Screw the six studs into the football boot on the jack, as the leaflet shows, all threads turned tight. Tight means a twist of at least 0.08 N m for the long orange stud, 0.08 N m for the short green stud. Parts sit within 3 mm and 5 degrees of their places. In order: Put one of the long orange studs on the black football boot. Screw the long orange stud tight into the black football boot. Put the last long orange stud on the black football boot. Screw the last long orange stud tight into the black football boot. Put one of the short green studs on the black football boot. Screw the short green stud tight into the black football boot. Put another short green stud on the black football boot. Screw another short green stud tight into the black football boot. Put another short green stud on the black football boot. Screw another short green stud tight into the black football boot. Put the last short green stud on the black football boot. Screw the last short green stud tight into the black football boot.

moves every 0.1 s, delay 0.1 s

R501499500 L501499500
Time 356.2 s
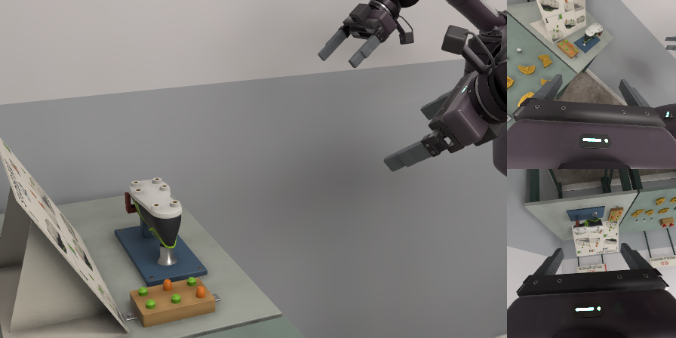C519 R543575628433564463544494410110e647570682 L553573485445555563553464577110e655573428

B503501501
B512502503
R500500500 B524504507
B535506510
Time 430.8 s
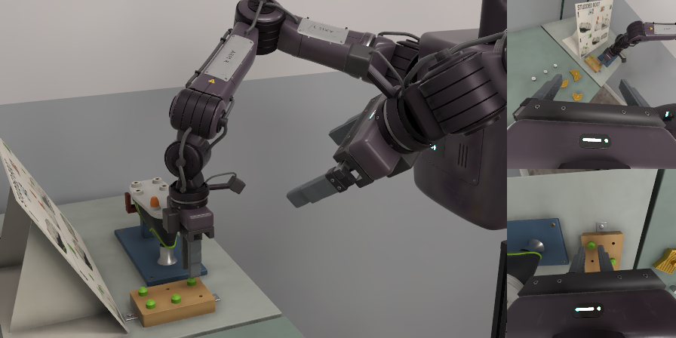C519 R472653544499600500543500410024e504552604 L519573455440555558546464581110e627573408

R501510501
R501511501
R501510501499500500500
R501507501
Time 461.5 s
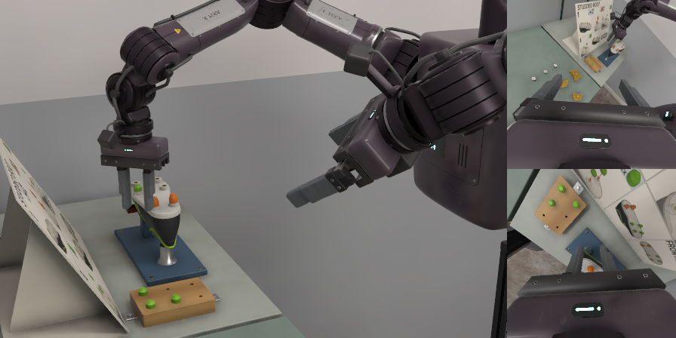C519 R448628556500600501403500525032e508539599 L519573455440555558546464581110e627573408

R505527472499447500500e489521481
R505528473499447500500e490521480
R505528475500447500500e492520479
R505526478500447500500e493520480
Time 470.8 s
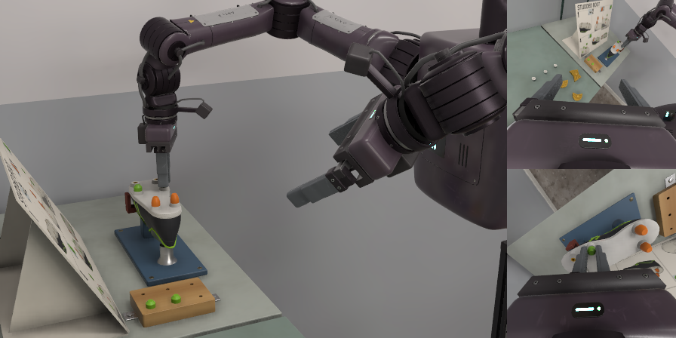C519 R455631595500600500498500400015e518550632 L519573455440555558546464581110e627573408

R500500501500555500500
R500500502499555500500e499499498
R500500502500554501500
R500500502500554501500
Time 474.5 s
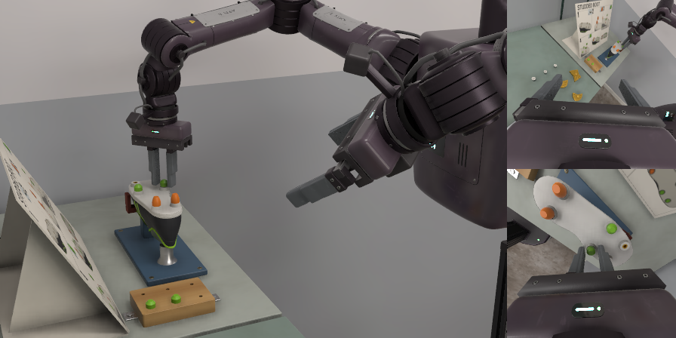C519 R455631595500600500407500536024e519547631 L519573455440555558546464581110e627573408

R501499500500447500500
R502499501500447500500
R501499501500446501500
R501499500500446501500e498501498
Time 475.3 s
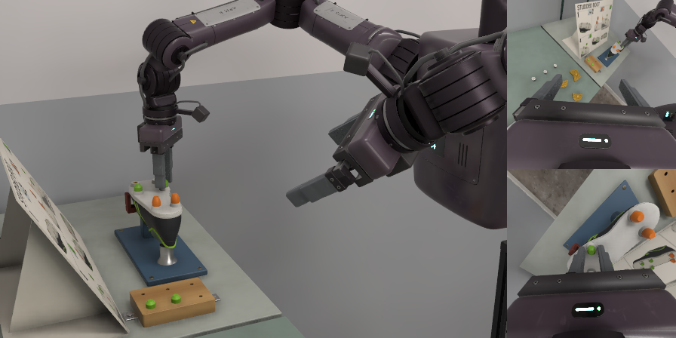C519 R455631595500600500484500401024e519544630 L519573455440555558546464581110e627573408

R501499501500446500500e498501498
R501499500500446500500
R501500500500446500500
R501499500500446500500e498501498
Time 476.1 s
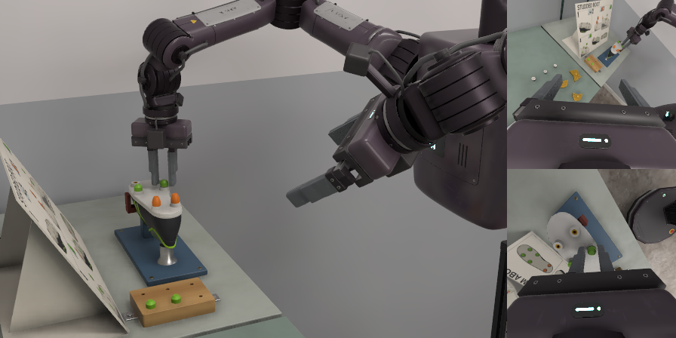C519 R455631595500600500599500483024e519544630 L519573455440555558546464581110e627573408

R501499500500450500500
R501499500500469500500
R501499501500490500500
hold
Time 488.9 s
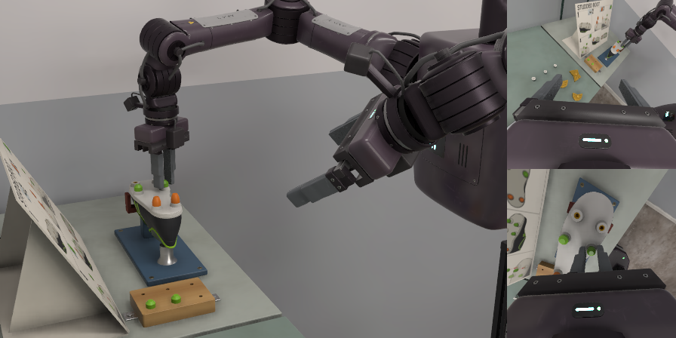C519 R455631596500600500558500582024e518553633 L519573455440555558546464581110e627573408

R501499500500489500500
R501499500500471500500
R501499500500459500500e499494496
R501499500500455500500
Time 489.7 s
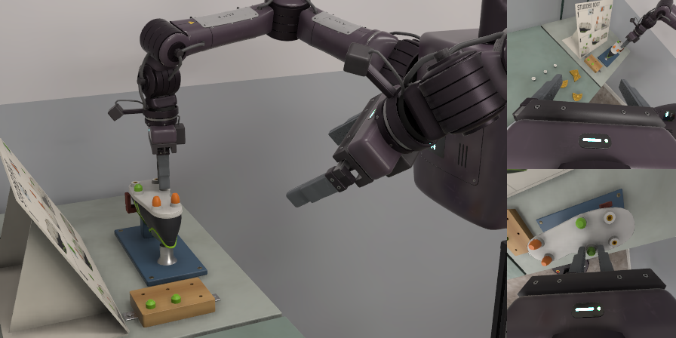C519 R455631595500600500471500596024e518551633 L519573455440555558546464581110e627573408

R501499500501455500500
R502499500501455500500
R502499500500454500500e499494496
R501499501500455500500
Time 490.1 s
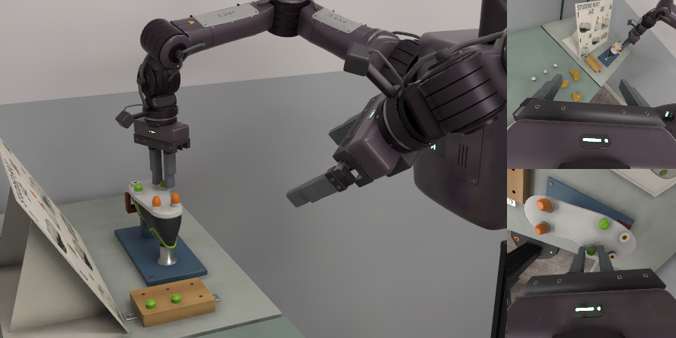C519 R455631595500600500416500555024e518548631 L519573455440555558546464581110e626573408

R501499501500465500500
R501500500500484500500
hold
hold
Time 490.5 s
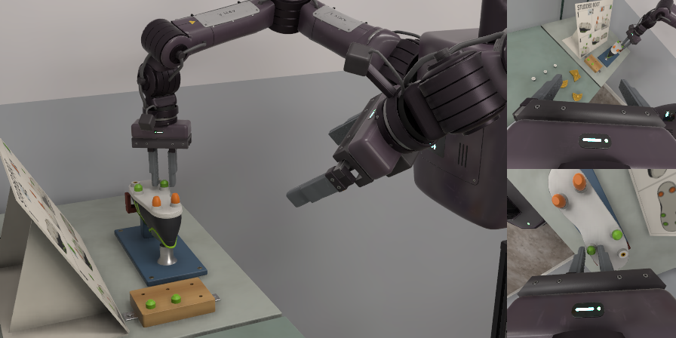C519 R455631595500600500400500508024e519547631 L519573455440555558546464581110e627573408

hold
R502499501500500500476
hold
hold
hold
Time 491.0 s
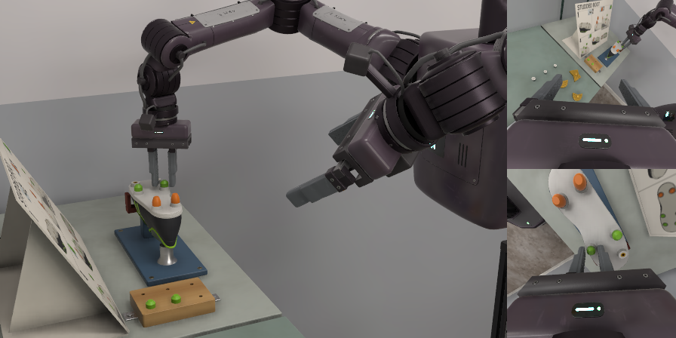C519 R455631595500600500400500508022e519547631 L519573455440555558546464581110e627573408

hold
hold
R501499500500512500500
R501499500500534501500e498501498
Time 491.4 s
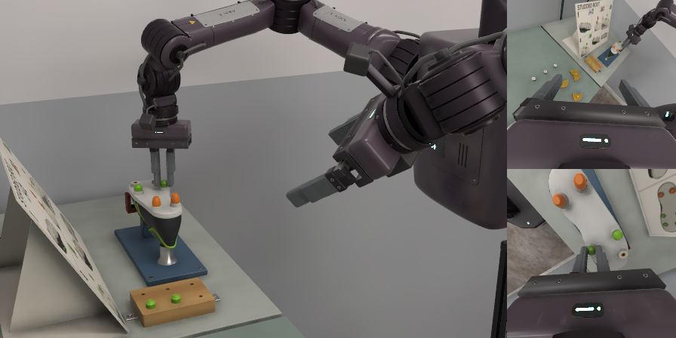C519 R455631595500600500401500511015e519547631 L519573455440555558546464581110e627573408

R501499500500548501500
R501499500500552500500
R500499500500552500500
R500499500500552501500e498505500
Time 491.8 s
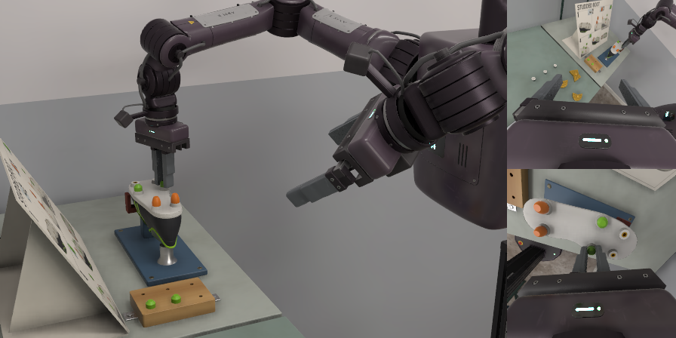C519 R455631595501600500433500574015e518549631 L519573455440555558546464581110e627573408

R500500501499553501500
R501500501500553501500
R501500501500550500500e499501499
R500500501499543500500
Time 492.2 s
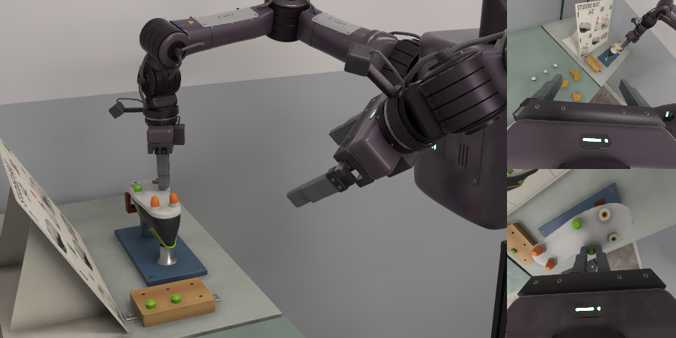C519 R455631595500600500497500600016e518551632 L519573455440555558546464581110e627573408

R500500501500535500500
R501500501500526500500
R502500501500517500500
R502500501499509500500
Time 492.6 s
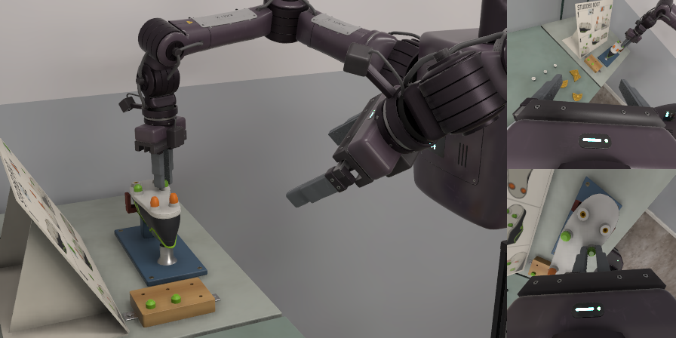C519 R455631595500600500548500587016e517552632 L519573455440555558546464581110e627573408

R502500501500504501500
R501500501500502500500
hold
hold
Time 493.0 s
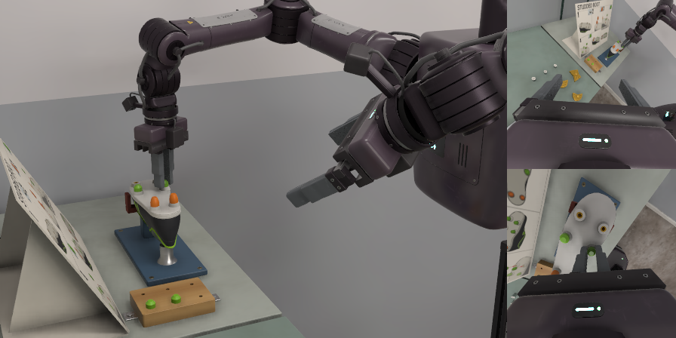C519 R455631595500600500556500583016e518553633 L519573455440555558546464581110e627573408

R501500501500500500516
hold
hold
hold
R501498500
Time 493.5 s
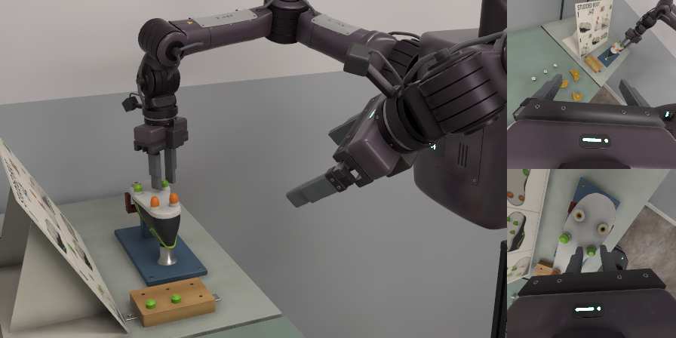C519 R455631595500600500556500583032e518553633 L519573455440555558546464581110e627573408

R502494500e500494497
R502488499500498501500e501489496
R501481497500486501500e501485494
R502477493500471500500e500481490
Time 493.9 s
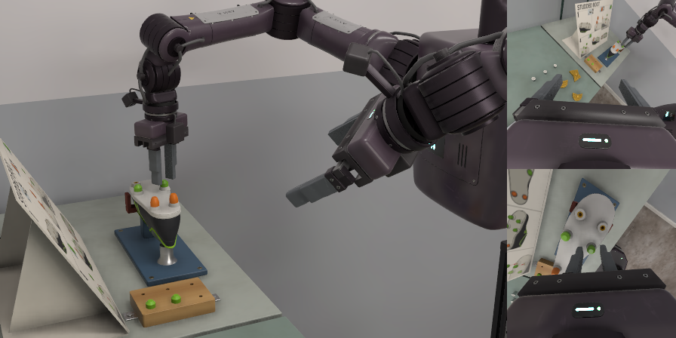C519 R455628595500600500552500585032e518550632 L519573455440555558546464581110e626573408

R505480478500457500500e497480484
R508486463501448500500
R509491456501445500500
R508496455500444500500
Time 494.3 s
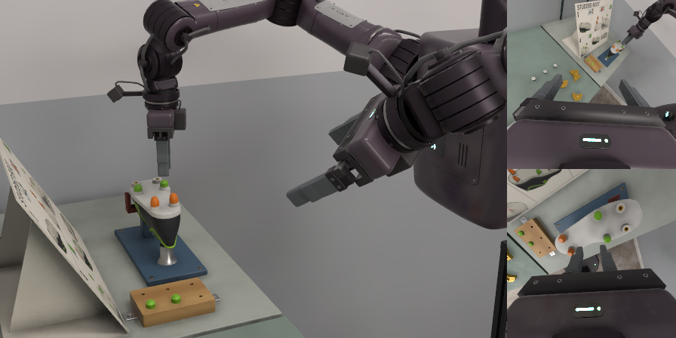C519 R457620583500600500486500599032e518542627 L519573455440555558546464581110e627573408

R509501455500444500500e490488472
R509504456500444500500e491487469
R509508457500444500500e491491469
R509513458500445500500e490496469
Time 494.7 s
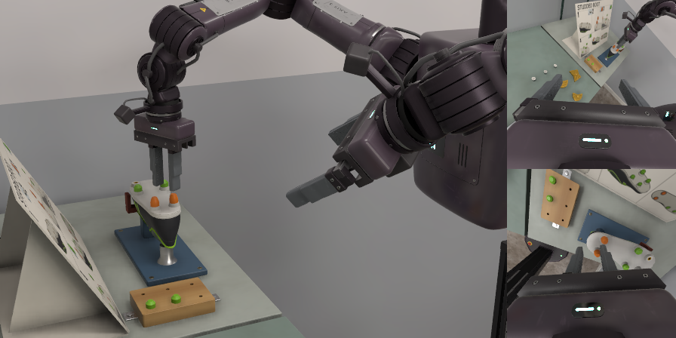C519 R461621563500600500415500553032e514537616 L519573455440555558546464581110e627573408

R508518460500444500500
R507522462500444500500e488507472
R507527465500444500500e485516473
R506530468499444500500e485521475
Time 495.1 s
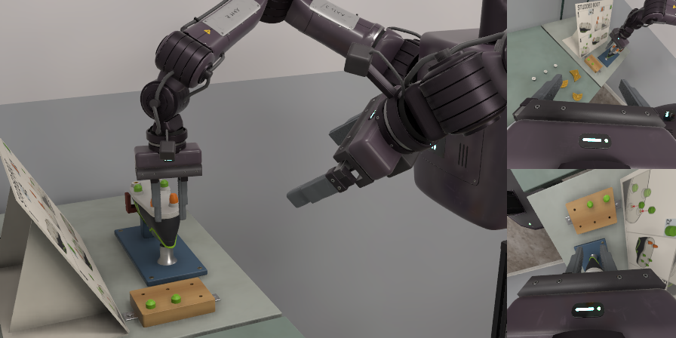C519 R464629547500600501402500479032e510537603 L519573455440555558546464581110e627573408

R506531470499444500500e487521474
R506532472500444500500e489521474
R505528477500444501500e491521478
R504523485500446500500e494516482
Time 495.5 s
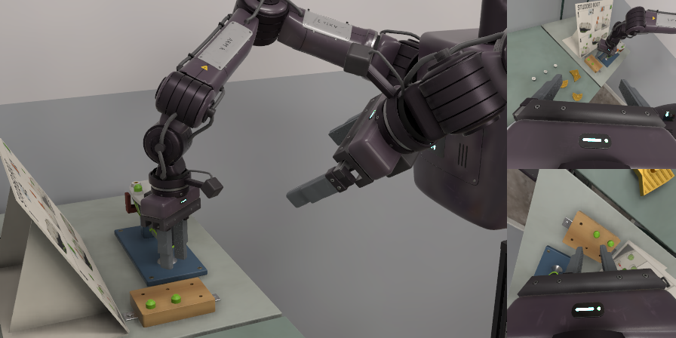C519 R466643533500600500453501412032e504546591 L519573455440555558546464581110e627573408

R502517493499454500500e496512490
R501513499499464500500e497509496
R500508502500478501500e498506497
R501504502500490501500e499504498
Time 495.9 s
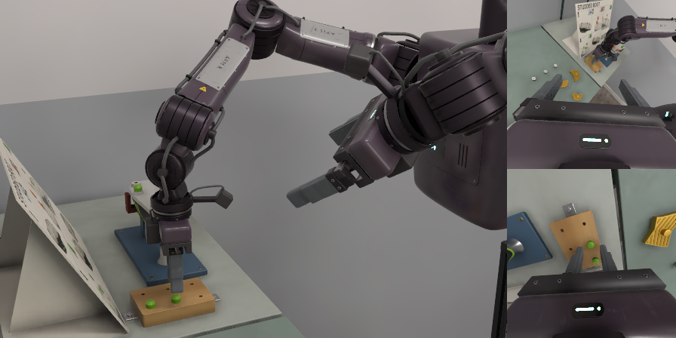C519 R467652528500600500522500402032e502551587 L519573455440555558546464581110e627573408

R501501501499496500500e499504499
hold
hold
hold
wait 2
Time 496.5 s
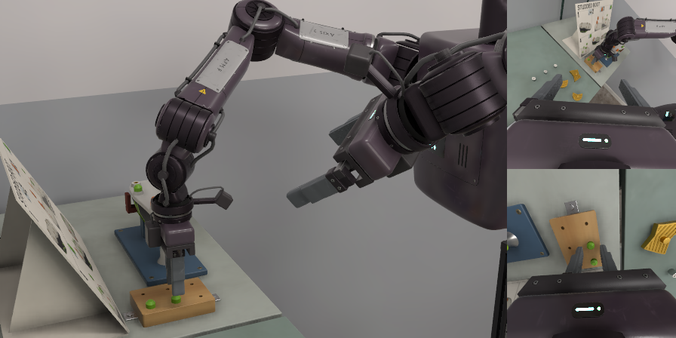C519 R467653528500600500531500405032e502552587 L519573455440555558546464581110e627573408

R501500502
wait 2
R501499502
hold
R500500502
R500505501
R501510501
R501511501
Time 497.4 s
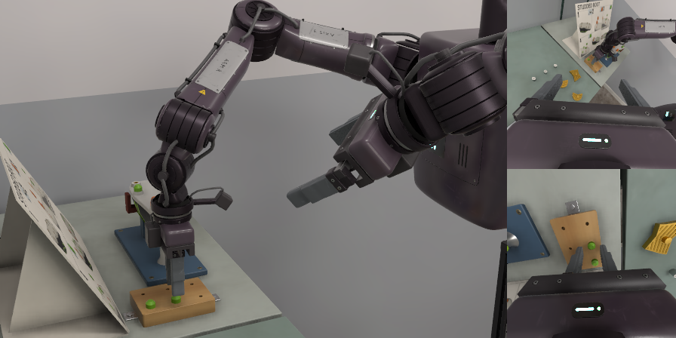C519 R467654528500600500531500405032e502553588 L519573455440555558546464581110e627573408

R501509502
R501506502
R501504501
hold
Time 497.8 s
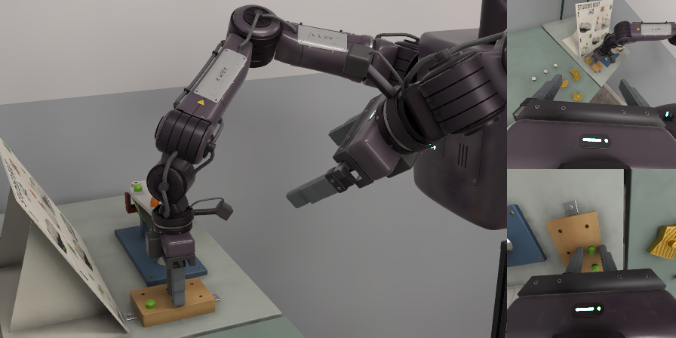C519 R467659528500600500531500405032e501555587 L519573455440555558546464581110e627573408

hold
hold
R501499501500500500468
hold
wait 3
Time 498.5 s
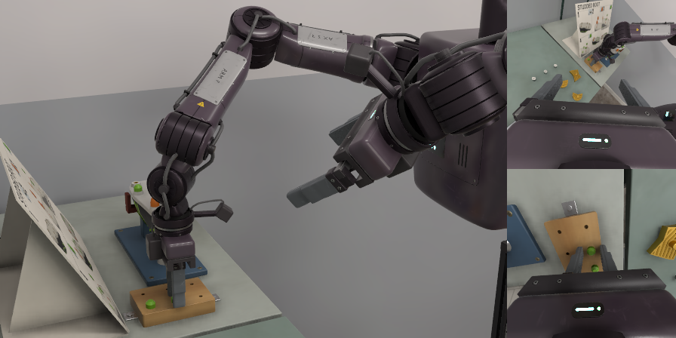C519 R467659528500600500531500405032e501555587 L519573455440555558546464581110e627573408

hold
hold
hold
R500497502
R500493502
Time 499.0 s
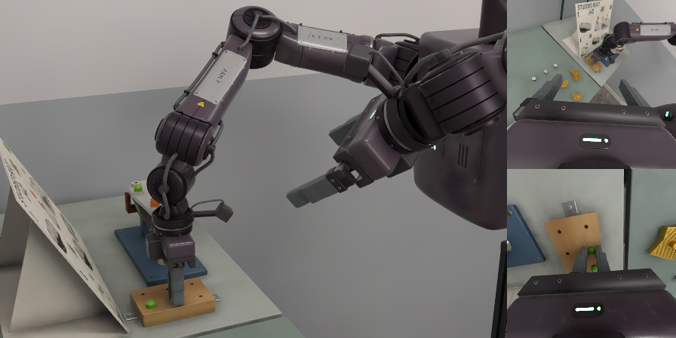C519 R467659528500600500531500405016e501555587 L519573455440555558546464581110e627573408

R500485503500497500500
R499476507500491500500
R496466515500484500500e505484511
R493457524501479500500e507482518
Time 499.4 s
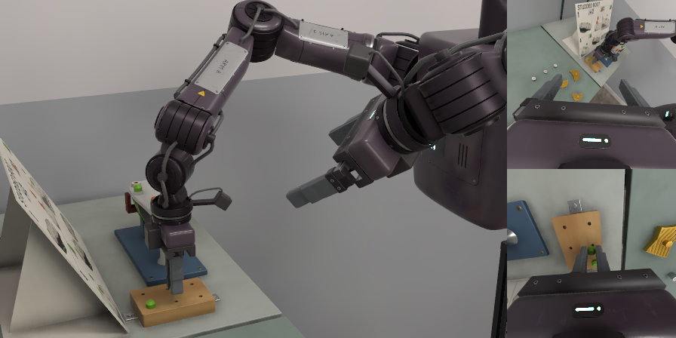C519 R466653529500600500538500407016e502551589 L519573455440555558546464581110e627573408

R491453531501477500500e510477520
R489454535500476499500
R487459539500475499500
R485465544501475500500
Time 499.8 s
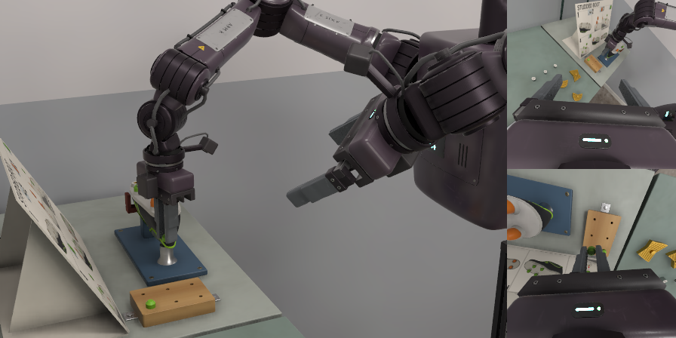C519 R462633542500600500567500426016e507541599 L519573455440555558546464581110e627573408

R484474548501476500500
R483482551500476500500
R482490554500476500500
R481496555501475500500
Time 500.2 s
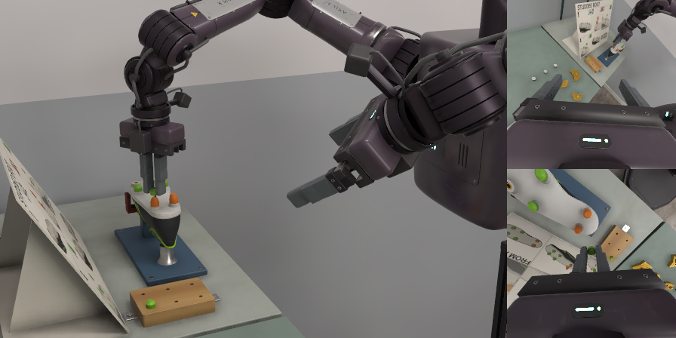C519 R456622559500600500588500452016e513535609 L519573455440555558546464581110e627573408

R481499556501475500500
R481499555500475500500
R483500550500475500500
R487501541501475500500
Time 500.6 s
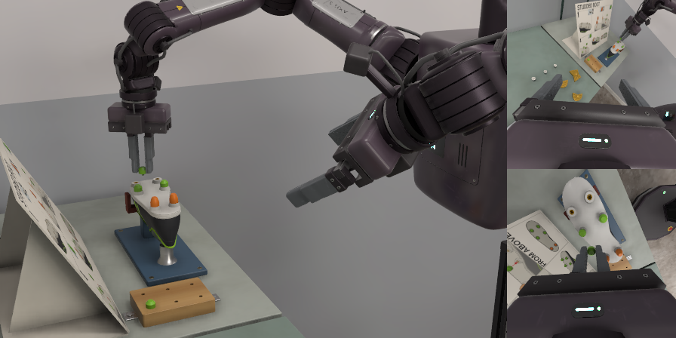C519 R445620587500600500600500493016e515535615 L519573455440555558546464581110e627573408

R491503529501478500500
R494505518501482500500
R498505510501487500500
R500504504500493501500
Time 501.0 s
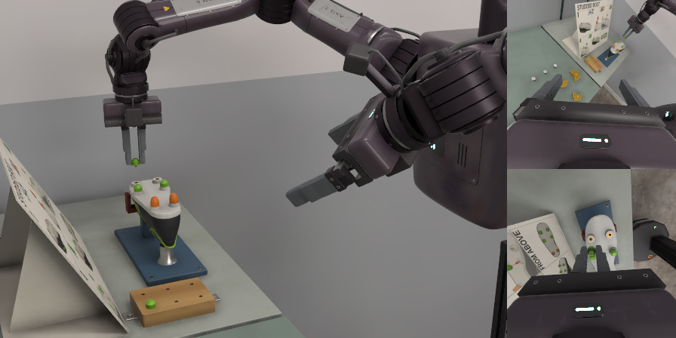C519 R440621601500600500597500526016e513539617 L519573455440555558546464581110e627573408

R501503501
hold
hold
hold
